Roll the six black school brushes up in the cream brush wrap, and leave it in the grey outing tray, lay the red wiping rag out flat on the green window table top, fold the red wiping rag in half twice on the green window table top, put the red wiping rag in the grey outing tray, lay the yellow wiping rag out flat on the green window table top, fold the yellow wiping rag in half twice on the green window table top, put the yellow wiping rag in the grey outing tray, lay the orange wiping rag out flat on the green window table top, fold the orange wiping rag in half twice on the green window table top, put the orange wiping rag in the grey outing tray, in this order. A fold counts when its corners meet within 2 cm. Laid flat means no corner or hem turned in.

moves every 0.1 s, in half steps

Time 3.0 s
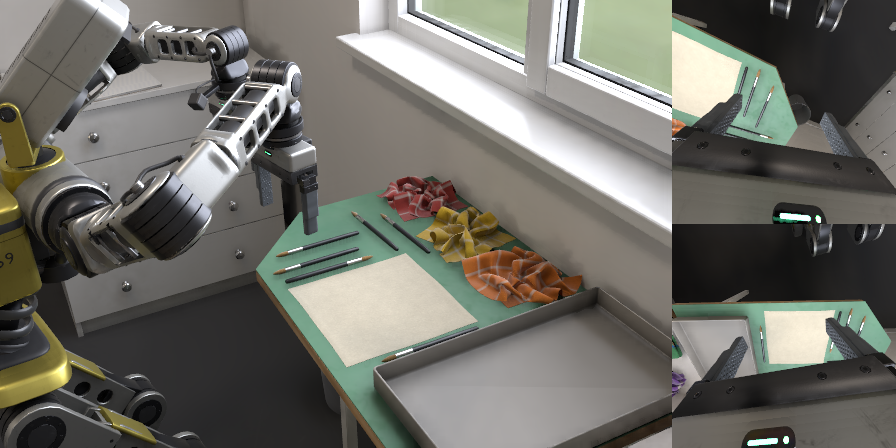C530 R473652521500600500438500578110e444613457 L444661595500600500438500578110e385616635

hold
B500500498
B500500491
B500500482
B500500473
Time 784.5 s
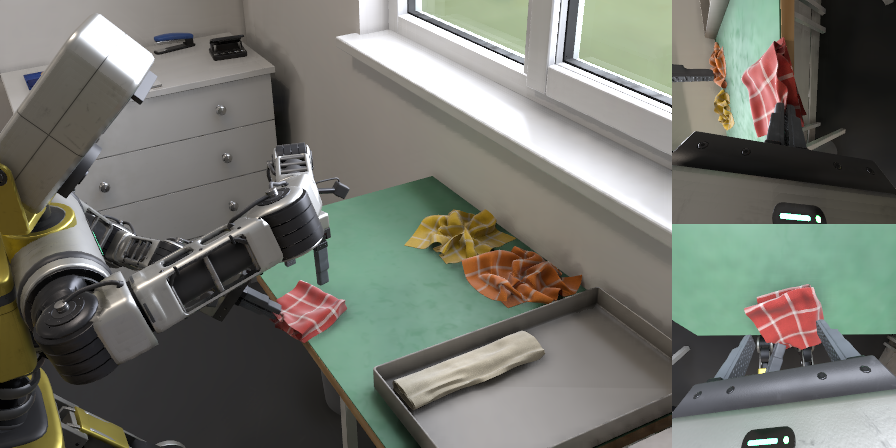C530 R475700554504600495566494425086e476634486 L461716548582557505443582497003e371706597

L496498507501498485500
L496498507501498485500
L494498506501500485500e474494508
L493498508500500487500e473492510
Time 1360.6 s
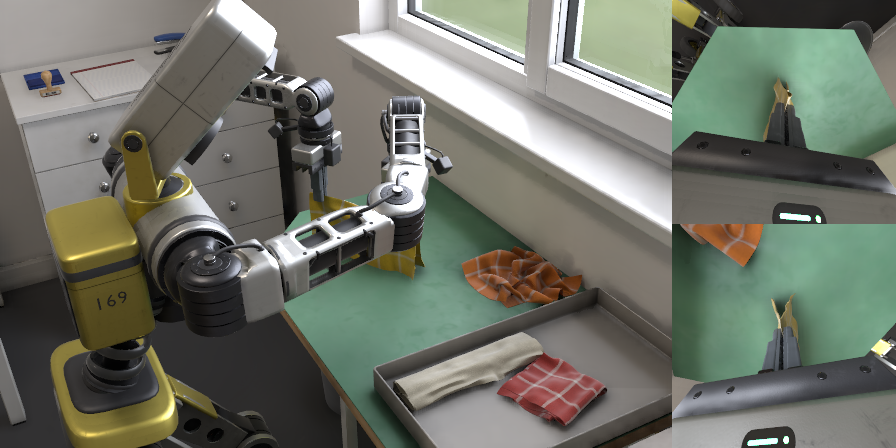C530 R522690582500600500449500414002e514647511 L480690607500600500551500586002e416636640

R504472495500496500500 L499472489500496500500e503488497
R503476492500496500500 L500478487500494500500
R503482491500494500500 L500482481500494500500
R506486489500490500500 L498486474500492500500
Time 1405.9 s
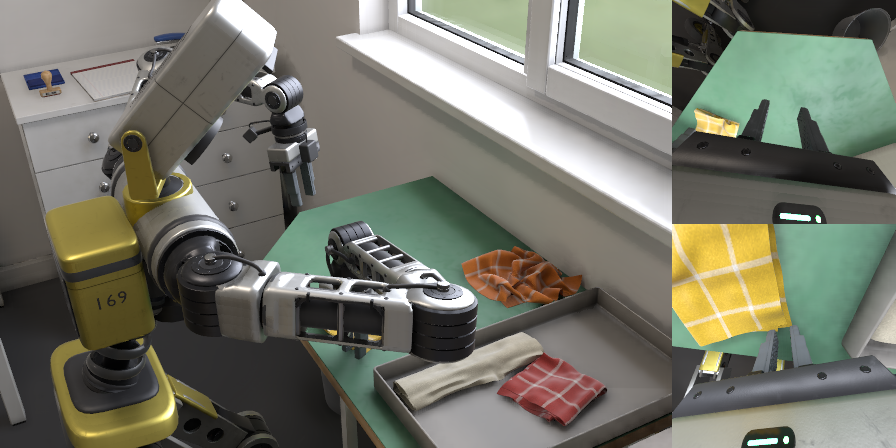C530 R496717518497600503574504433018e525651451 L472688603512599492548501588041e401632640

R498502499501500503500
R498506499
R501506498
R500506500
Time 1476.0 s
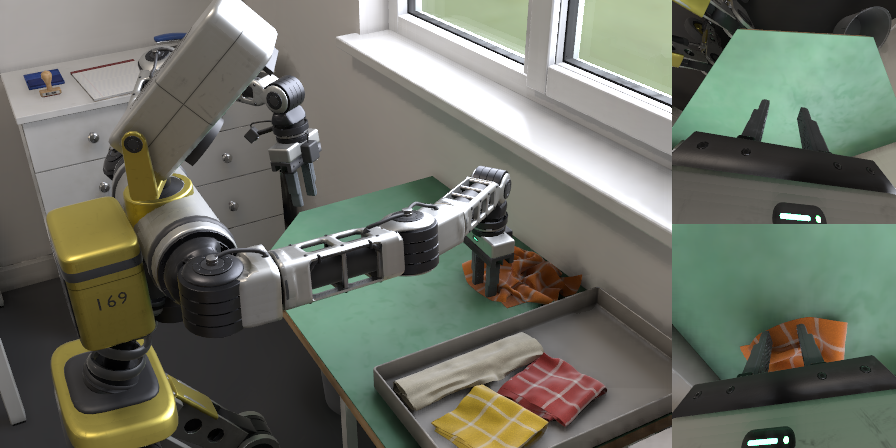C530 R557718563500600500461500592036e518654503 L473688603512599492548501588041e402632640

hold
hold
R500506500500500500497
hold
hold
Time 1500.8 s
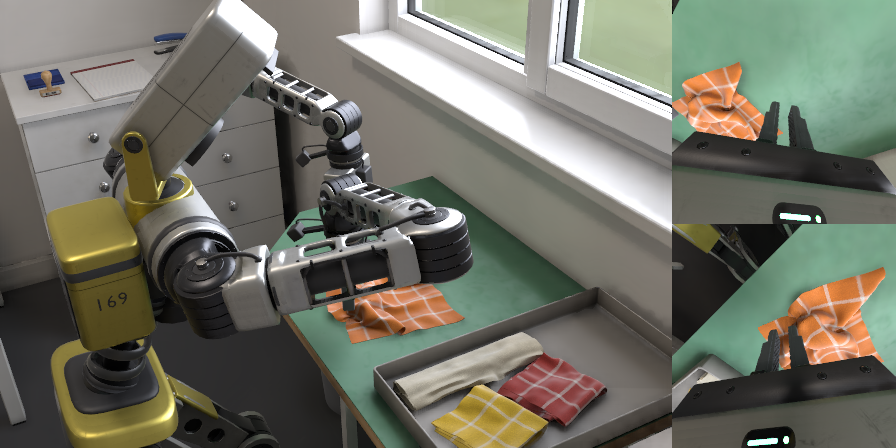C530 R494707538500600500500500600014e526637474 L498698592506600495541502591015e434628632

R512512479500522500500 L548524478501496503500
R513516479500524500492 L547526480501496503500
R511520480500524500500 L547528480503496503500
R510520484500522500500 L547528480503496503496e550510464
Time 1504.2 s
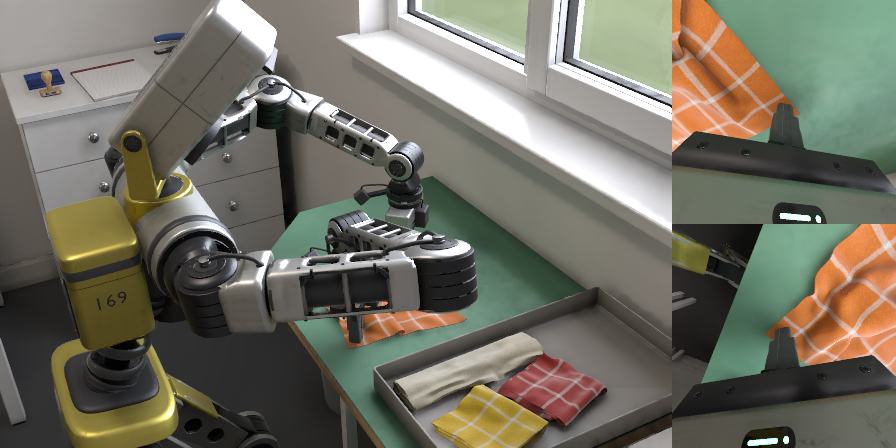C530 R496718528500600501531499595000e527643465 L521718591500600500532500595000e458641617

R498506493 L494504517
R496506492 L495504515
R497506490 L495504515
L494504513
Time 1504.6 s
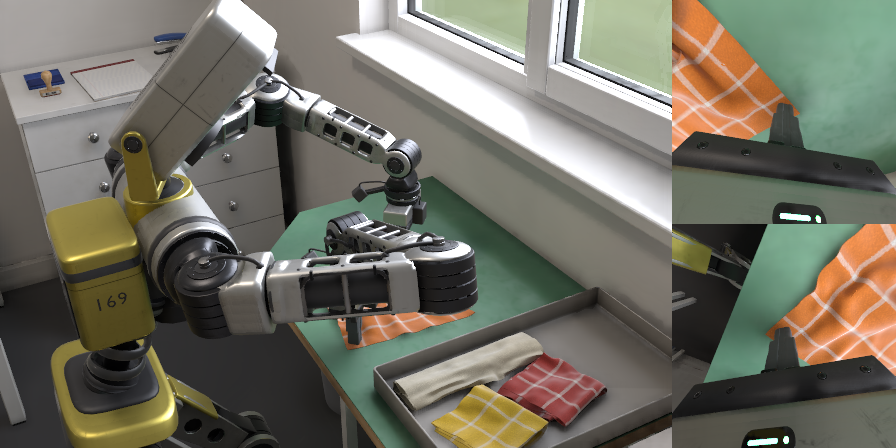C530 R496718527500600500531499595000e526643464 L520718594500600500532500595000e456641619

R500506494 L494504511
L494504511
R498506495 L497504509
L498504506
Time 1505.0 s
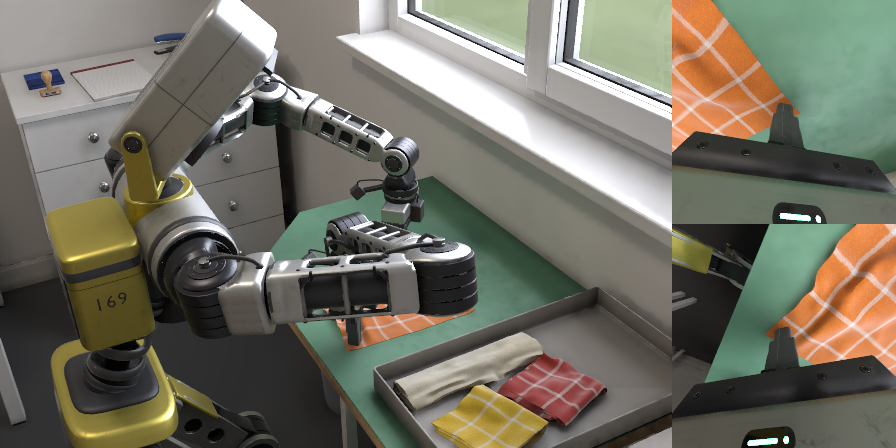C530 R496718526500600500531499595000e526643464 L520718596500600500532500595000e455641620

R499506496
hold
hold
hold
R499506496
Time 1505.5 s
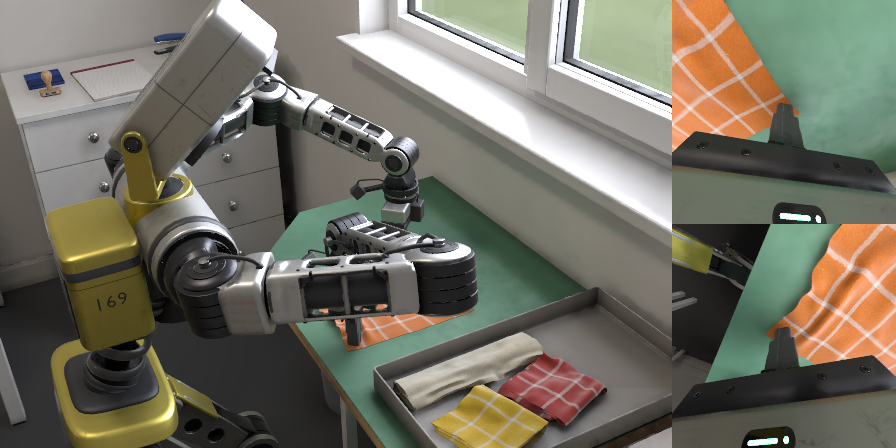C530 R496718526500600500531499595000e526643464 L520718596500600500532500595000e455641620

R500506494
R501506492 L499504502
R501506492
R501506490 L499504502
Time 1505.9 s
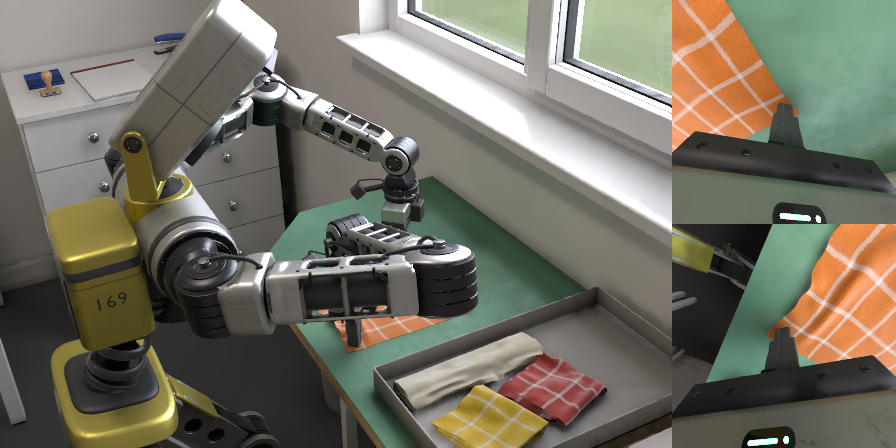C530 R496718525500600501531499595000e526643463 L520718597500600500532500595000e455641620

R501506490
R501506492 L499504502
R501506492 L501504503
hold
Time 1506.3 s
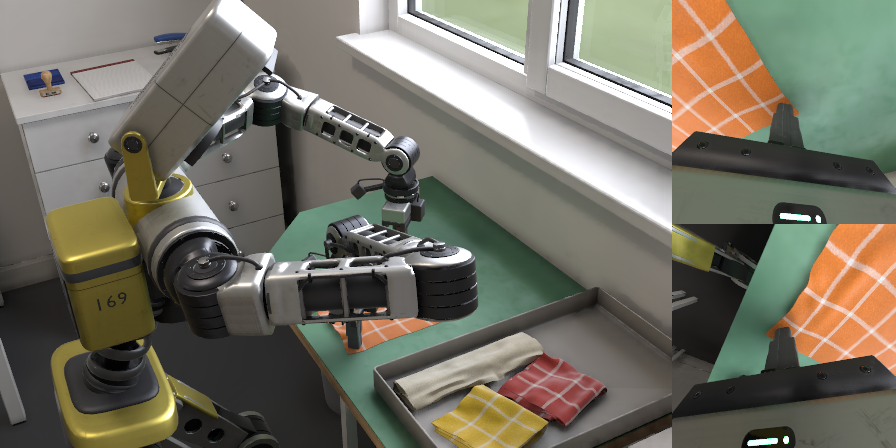C530 R496718524500600501531499595000e526643461 L520718597500600500532500595000e455641620

hold
hold
R501498498 L500496500
R501488498 L500486500
R501478498 L498476499
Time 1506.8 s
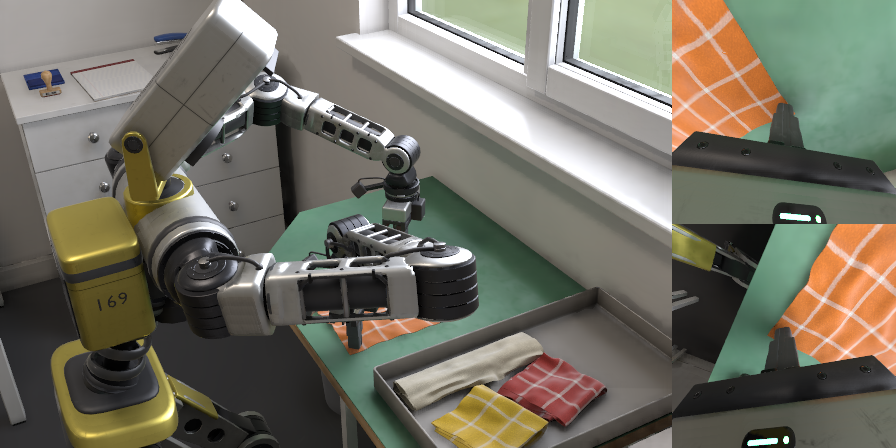C530 R496717524500600500531500595000e526643461 L520717597500600500532500595000e455640620

R498472499 L498472499
R500474500 L500474500
R500478500 L500478500
L500488500
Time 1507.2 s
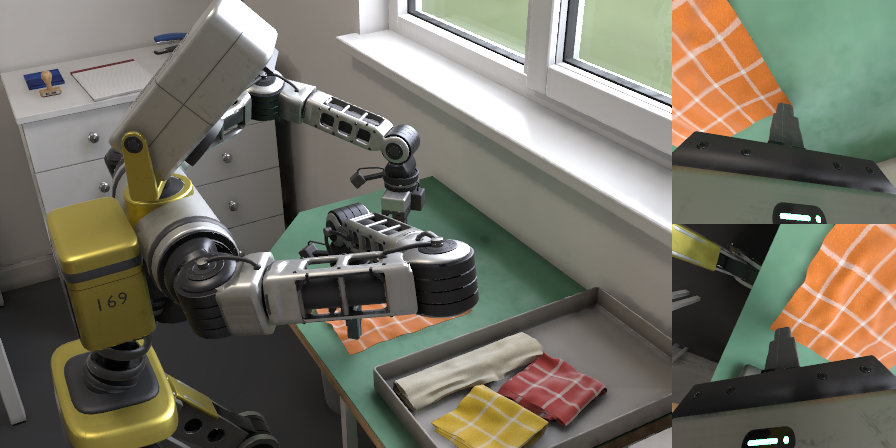C530 R496712524500600500531500595000e526640460 L520711597500600500532500595000e454638620

R500496500
hold
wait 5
L498502499
hold
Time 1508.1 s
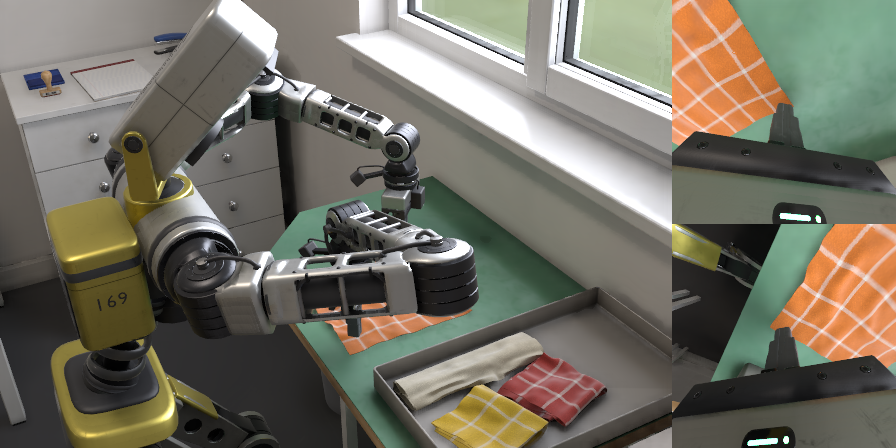C530 R496711524500600500531500595000e526640460 L520711597500600500532500595000e454638620

hold
hold
R516494497500516500510 L485492499500494500510
R531486496500530500508e496488482 L469486498500488500508e476476515
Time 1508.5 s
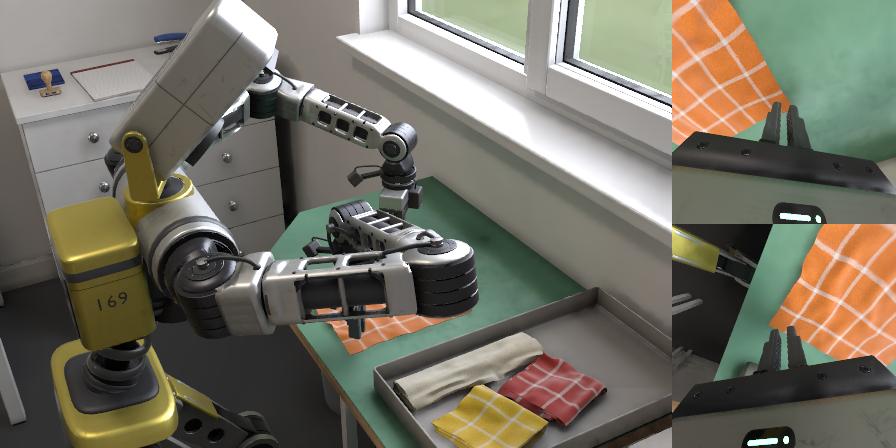C530 R498710523500600500539500592007e526639459 L518710597500600500529500596010e453637621

R539484496500536500500 L461482495500486500500
R538484500500536500503 L463484492500486500503
R537486502500536500500 L465486492500486500500
R537486504500536500504 L465488490500484500504
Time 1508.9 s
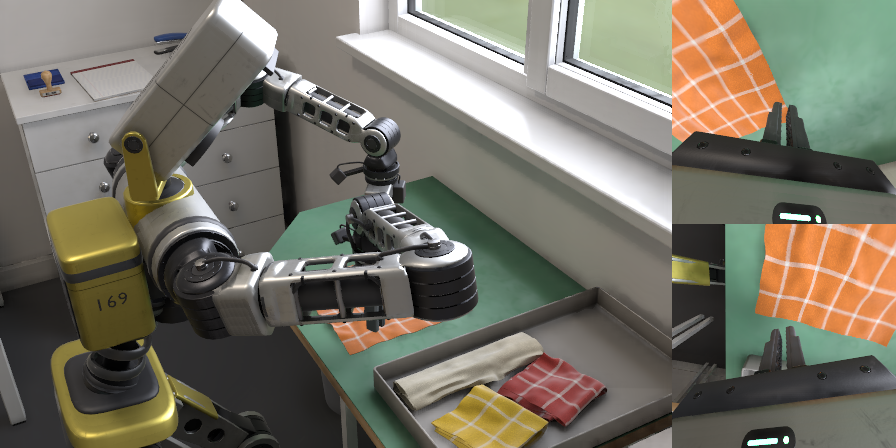C530 R506707523500600500561500579012e525638455 L510707595500600500519500598012e448632625

R536488506500536500500 L464490488500486500500
R535490508500536500503 L465490486499486502503
R534494512501534498500 L467494486499486502500
R533496514501534498503 L467496485500486500503
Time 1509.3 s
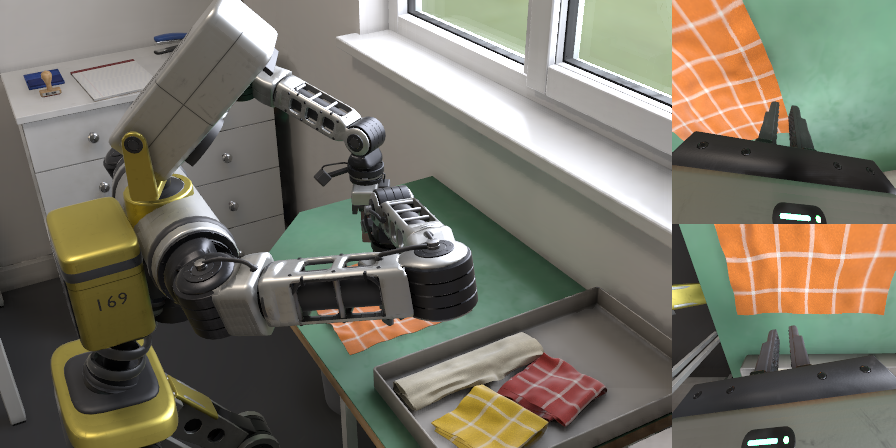C530 R514705525500600500580500561018e524637455 L502705592500600500508500600018e443630627

R535498516500536500500 L466498482500484500500e483486507
R535500520500538500504 L465500480500484500504e486486504
R536502525500538500500e502494524 L463500477499484502500e489488502
R535500527500538500504 L463500473499482502504e490490503
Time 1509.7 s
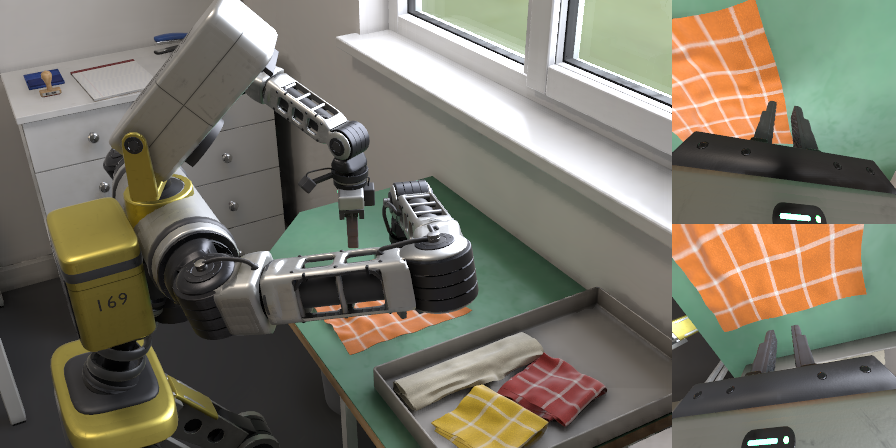C530 R521705530500600500593500536026e525637458 L495705587500600500496500600026e440627628

R536498529500538500500 L464500469500482500500e493490502
R536500531500538500504 L467500468500484500504e496490499
R533502532501538498500 L467500468500484500500e496490499
R531500534501538498503 L469500468500482500503e499490496
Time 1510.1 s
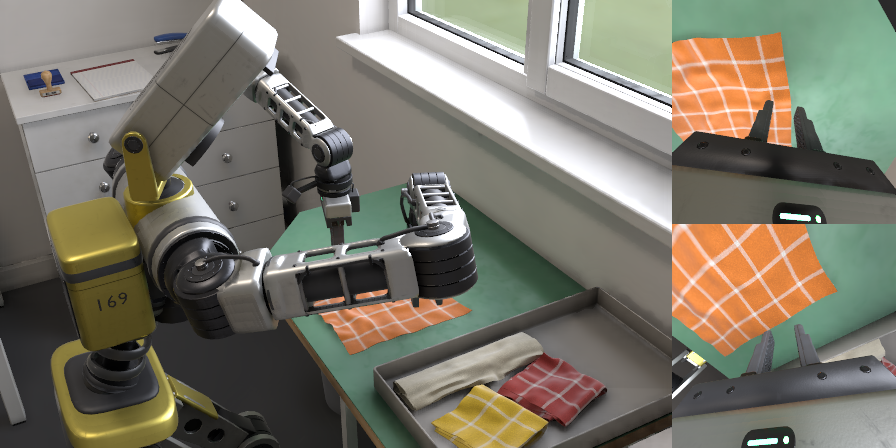C530 R529705537500600500600500508033e526637465 L488705580500600500483500599033e439625628

R526500534500538500500 L473500468498482499500e505490491
R524500534500538500500 L477500467497484501500
R519500532500538500500 L481500468499484502500
R514500528500538500503 L485500470500484500503
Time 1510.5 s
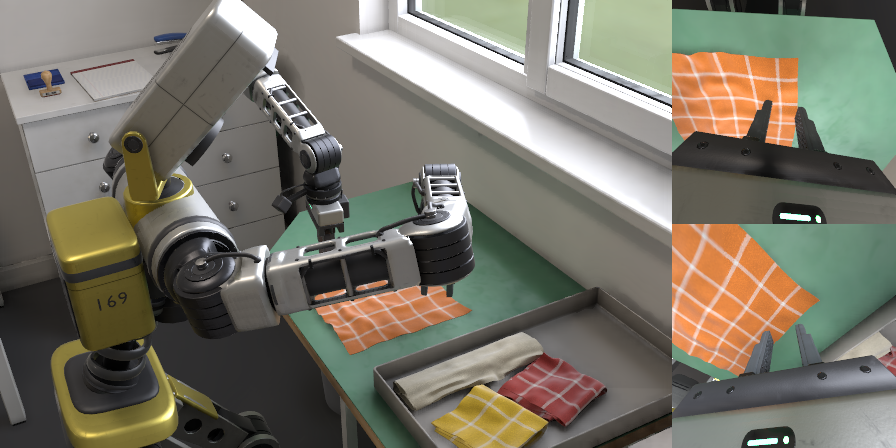C530 R533705544499600500598501480036e526637472 L483705574500600500471500596036e441623626

R507502528501538498500 L489502471500484500500
R505504529501536498500 L493502470500488500500
R502506530500534500500 L496506467500488500500
R500508532500534500500 L499508466500488500500
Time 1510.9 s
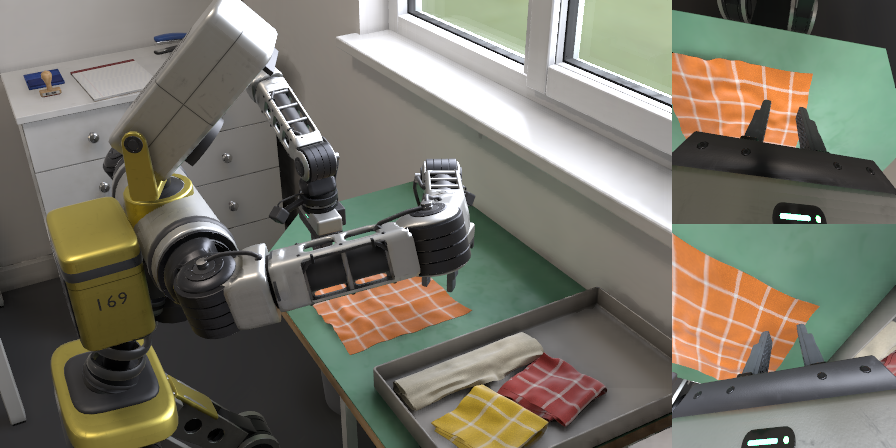C530 R534706550500600500589500455036e525637479 L482706567500600500462500592036e445622623

R497510535500536500500 L500510464500490500500
R493512538500536500503 L503512461498490499503
R490516541500534500500 L505516460498488499500
R490518543501534498500 L508518458500488500500e535502465
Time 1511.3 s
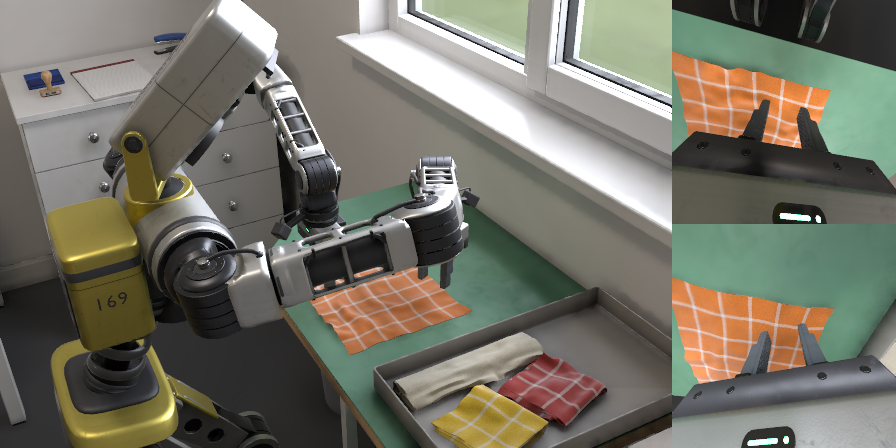C530 R532709558500600500574500433039e524639487 L482709559500600500454500589039e451623617

R488518542501534498500 L510518457500490500500e537502460
R485518544500536500500 L513518456500490500500
R483520545500536500500 L517518455500488500500
R483518543500532500500 L517518457500488500500
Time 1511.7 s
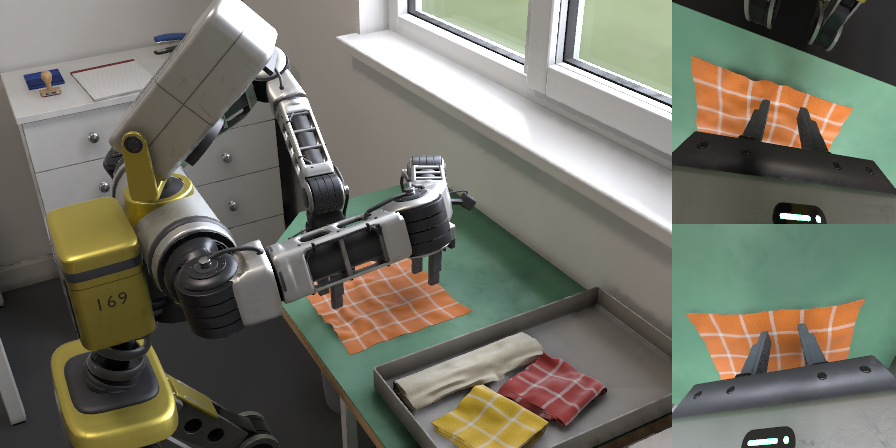C530 R529713568500600500554500416039e521642497 L486713549500600500447500585039e459624609

R489512526501520498500 L511512474
L503504491
hold
R500498500
hold
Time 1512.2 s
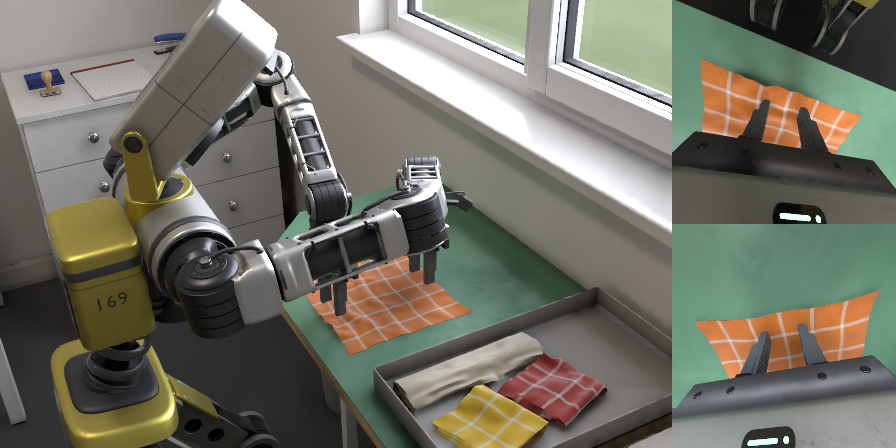C530 R528714570501600500549500413039e520643500 L486714547500600500445500584039e462625606

hold
hold
L501500503
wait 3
R500510500 L500508500500502500500
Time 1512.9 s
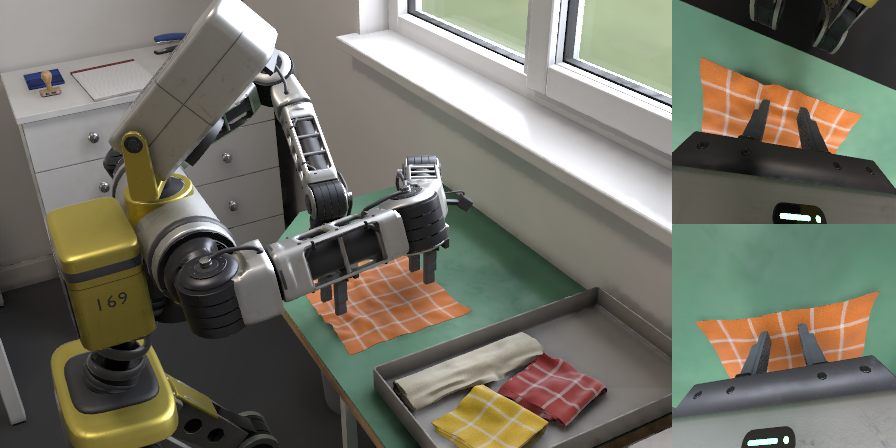C530 R528714570501600500549500413039e520643500 L487714547500600500445500584039e462625606

R501520498 L499518502500506500500
R501522498 L499520502
R500516500 L500516500
R500512500 L500512500
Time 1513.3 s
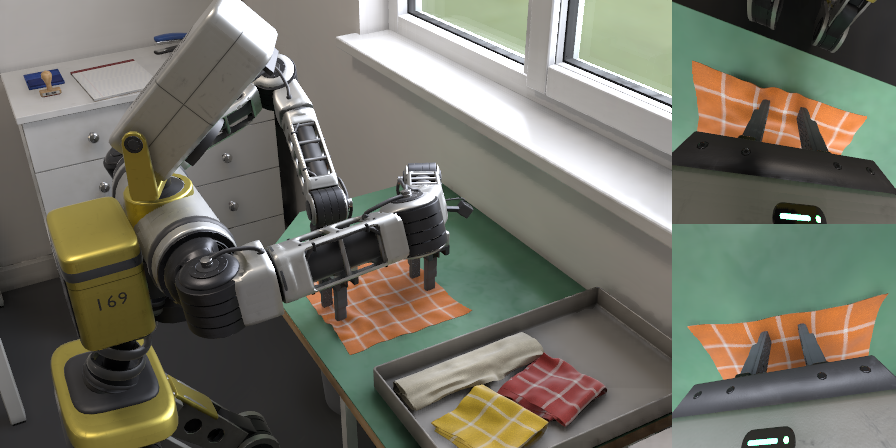C530 R528718570500600500549500413039e520645500 L487717547500600500448500585039e463627606

R500510500 L500510500
L500506500
hold
R500506500499500502495 L500504500500500500494
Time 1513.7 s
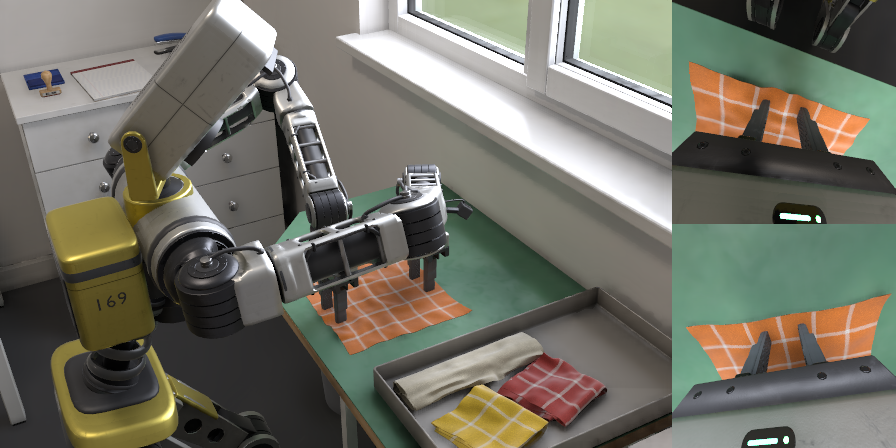C530 R528718570501600500549500413039e520645500 L486718547500600500448500585039e463628606

hold
hold
hold
R500506500500500500494 L499504502500500500495
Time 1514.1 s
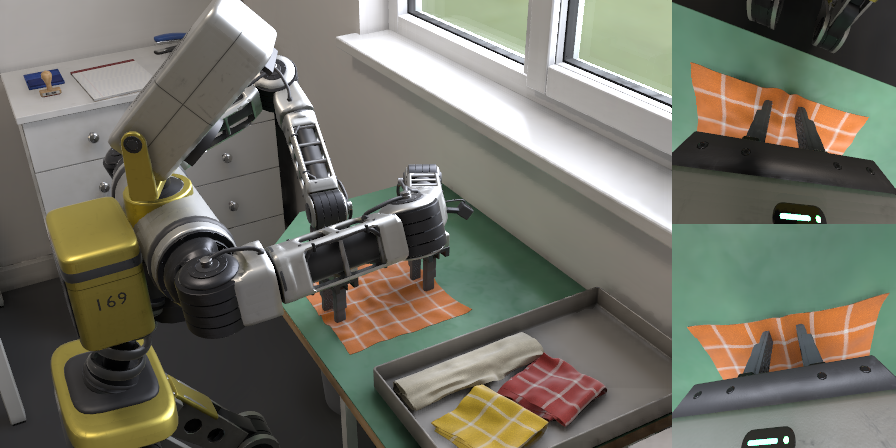C530 R528718570500600500550500413034e520645500 L486718547500600500448500585033e463628606

hold
hold
R501506498500500500494 L500504500499500502494
hold
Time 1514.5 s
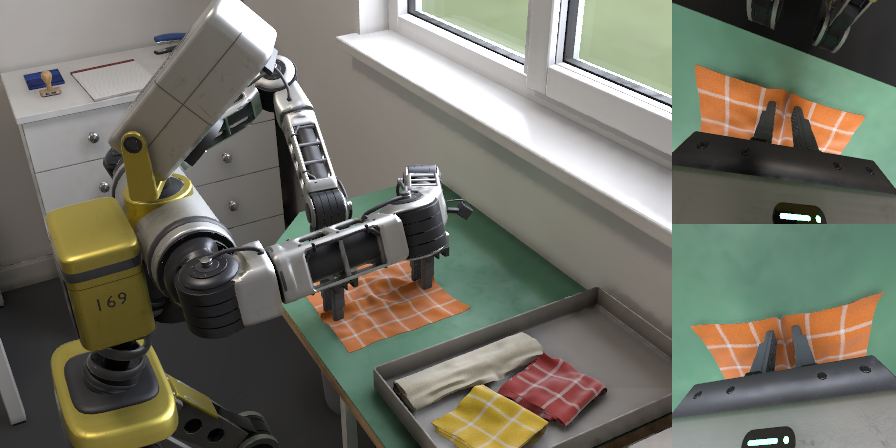C530 R528718570500600500550500413023e520645500 L486718547500600500448500585023e463628606

hold
hold
R500506500499500502495 L501504503500500500494
hold
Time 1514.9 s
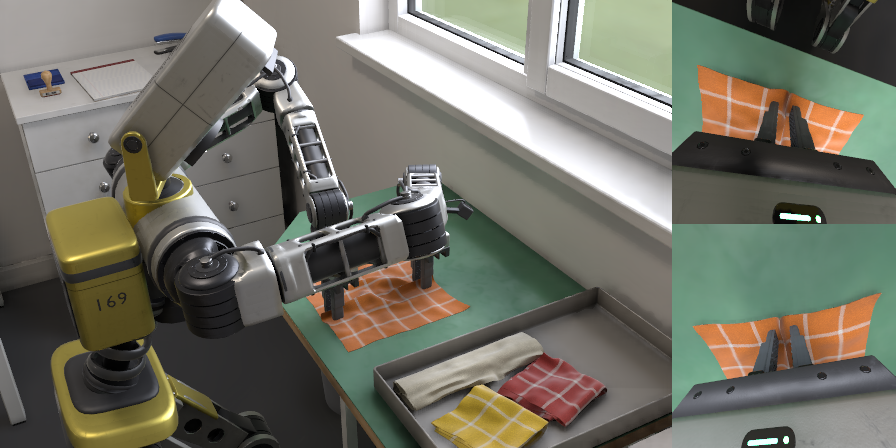C530 R528718570500600500550500413018e520645500 L487718547500600500448500585017e463628606

hold
L500504500
R500506500500500500494 L500504500500500500495
hold
hold
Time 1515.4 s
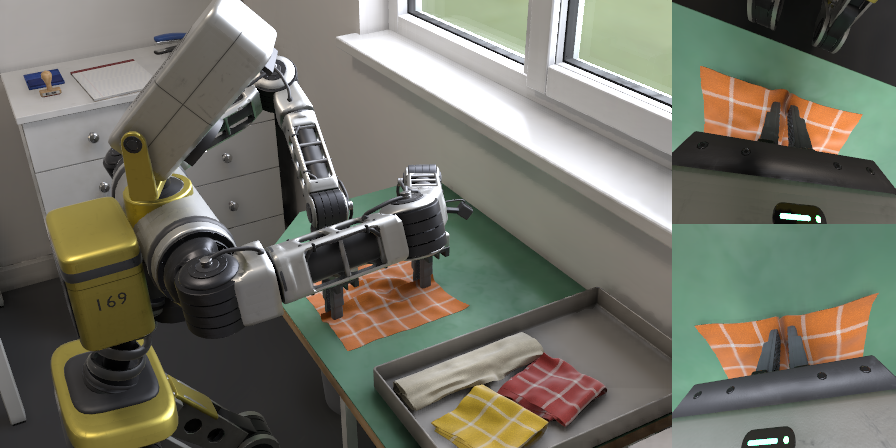C530 R528718570500600500550500413012e520645500 L487718547500600500448500585012e463628606

hold
R498506499499500502494 L499504502500500500494
R498506499499500502494 L499504502500500500494
R500506500500500500495
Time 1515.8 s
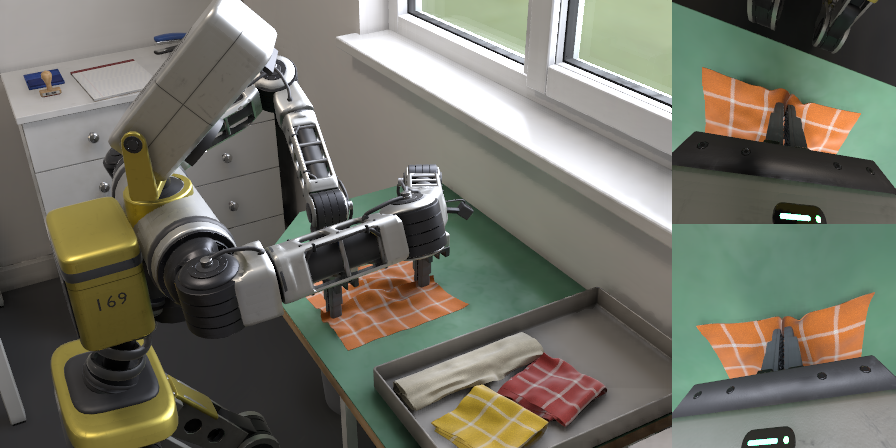C530 R528718570500600500550500413002e520645500 L487718547500600500448500585004e463628606

hold
hold
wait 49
R501500498 L499498502
R501494498 L499490502500502500500
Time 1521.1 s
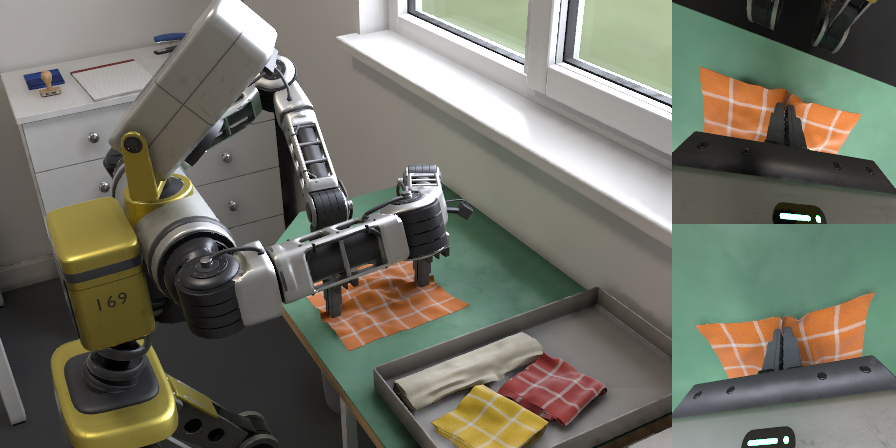C530 R528718569500600500550500413002e520645500 L486718548500600500448500585003e463628606

R500486500500502500500 L500484500500502500495
R499480502 L500480500500502500500
R500478500 L500480500500502500500e494482498
R500478500 L500478500500502500500
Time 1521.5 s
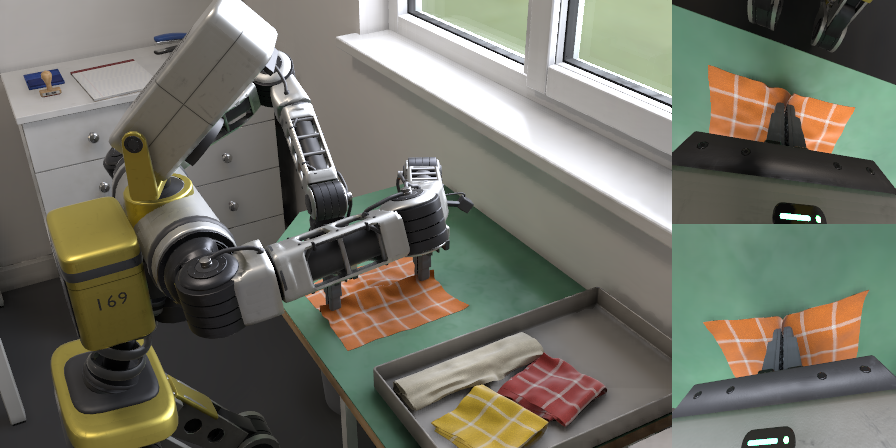C530 R528714570500600501549500413002e520643500 L486714548500600500449500586002e461626607

R500476500497502501500 L499478497500502500500
R500476500 L500476500500504500500
R500474500500502500500 L500474500
R501470498 L499470497500502500500
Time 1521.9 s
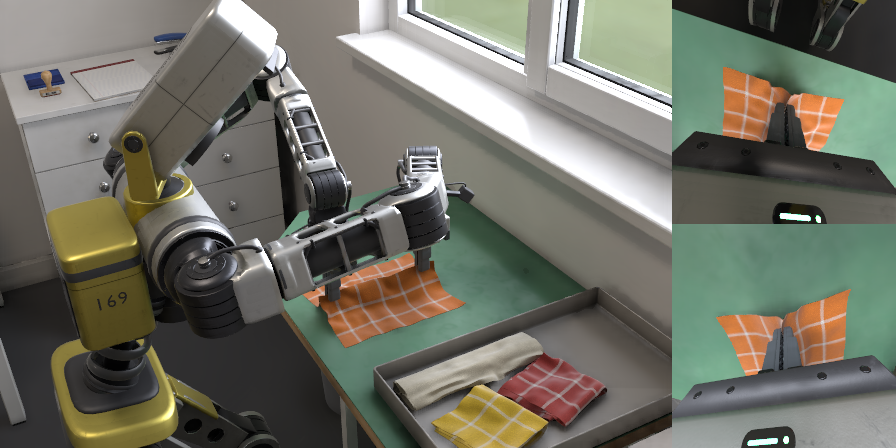C530 R528708570500600500548500412002e520640499 L486708547500600500451500587002e460623607

R501466496 L499466496500502500500
R502464494 L499464496500502500500
R503460492500502500500 L500460494500502500500
R503458492 L500460494500504500500
